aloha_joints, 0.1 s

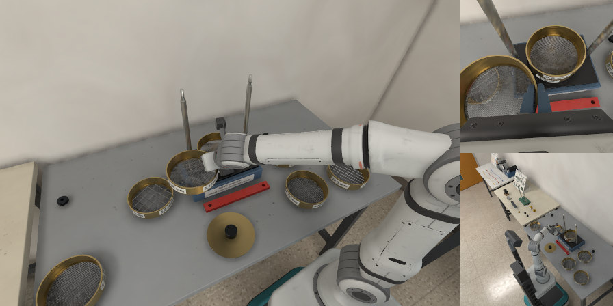R joints -32 -2 118 -38 40 66, 509 178 946, 61 -9 -79, -16 -99 0, 5. Torso joints 278. Base. Camera 68 422 1489, 59 -40 -70, -53 -85 3
[-0.564, -0.039, 2.062, -0.671, 0.704, 1.151, 0.04, 0.278, 0.000, 0.000, 0.000]

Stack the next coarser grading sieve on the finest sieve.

[-0.484, -0.093, 2.090, -0.681, 0.773, 1.215, 0.00, 0.278, 0.000, 0.000, 0.000]
